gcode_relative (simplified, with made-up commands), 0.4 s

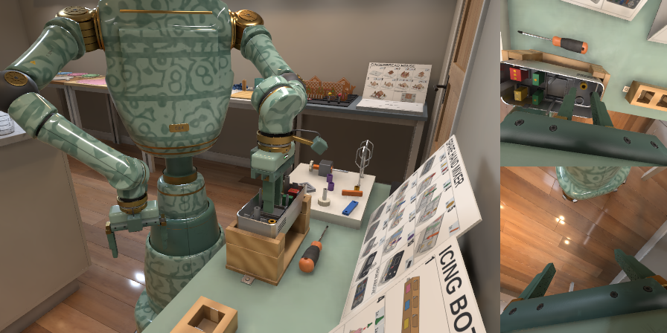R 386 -140 774, 0 0 -100, 0 100 0, 110. L 574 146 960, 0 -1 -100, 73 -69 1, 28. Base. Camera 1118 -67 1283, -88 27 -38, 29 96 0

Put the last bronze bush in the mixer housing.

T2 G91 G1 X-15.7 Y28.0 Z32.3 A0.6 B0.1 C4.7 S27.9
